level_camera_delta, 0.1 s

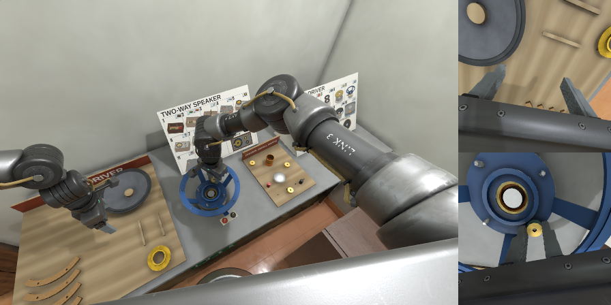R -63 689 396, 0 100 0, -81 0 59, 24. L -402 630 216, 0 100 0, 55 0 -83, 88. Base. Camera 762, 0 79 61, 100 0 0

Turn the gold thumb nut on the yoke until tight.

R500501500500500500477 L500500500500500500500 B500500500
